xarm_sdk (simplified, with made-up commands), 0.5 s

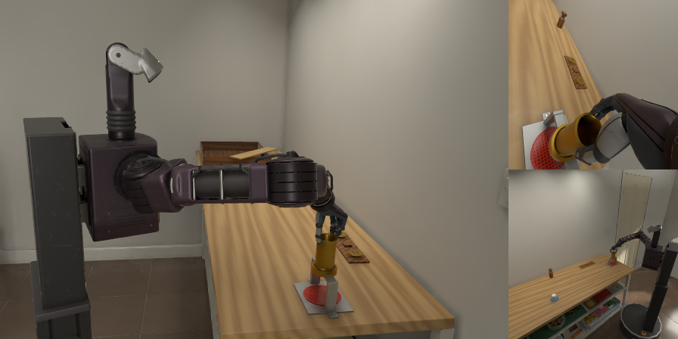R 533 -191 180, -1 -1 -100, 97 25 -1, 50, tips 12 8 105, 20 71 105, 5 71 105, -8 33 50, -18 33 45. Base. Camera -157 -1006 627, 48 84 -25, 87 -48 4
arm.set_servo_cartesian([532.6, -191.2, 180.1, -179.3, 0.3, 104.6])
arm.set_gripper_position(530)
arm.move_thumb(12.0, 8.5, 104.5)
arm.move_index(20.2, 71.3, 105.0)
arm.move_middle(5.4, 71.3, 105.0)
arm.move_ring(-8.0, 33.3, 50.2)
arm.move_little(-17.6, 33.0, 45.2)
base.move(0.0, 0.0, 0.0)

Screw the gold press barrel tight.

arm.set_servo_cartesian([532.6, -191.4, 180.3, -180.0, 0.3, 42.6])
arm.set_gripper_position(372)
arm.move_thumb(15.0, 26.6, 102.5)
arm.move_index(19.5, 59.7, 104.1)
arm.move_middle(5.4, 60.9, 104.0)
arm.move_ring(-8.0, 34.3, 47.9)
arm.move_little(-17.7, 34.4, 43.2)
base.move(-0.1, 0.0, 0.0)
